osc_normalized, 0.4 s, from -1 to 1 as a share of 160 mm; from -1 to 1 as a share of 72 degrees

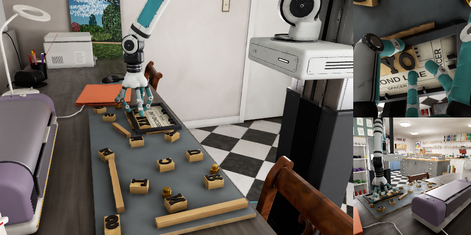R 571 -229 45, 0 2 -100, -91 -41 -1, 49, tips 0 -32 147, 109 -35 133, 18 25 146, -19 28 147, -110 -36 131. Base. Camera 622 858 436, -18 -91 -37, -98 19 1

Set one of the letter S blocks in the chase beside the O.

[0.043, 0.016, 0.106, 0.000, 0.000, 0.109, 0.36, 0.000, -0.008, 0.000, 0.012, 0.000, -0.012, 0.008, 0.005, 0.000, 0.000, 0.000, 0.000, 0.000, 0.000, 0.000, 0.000, 0.000, 0.000]
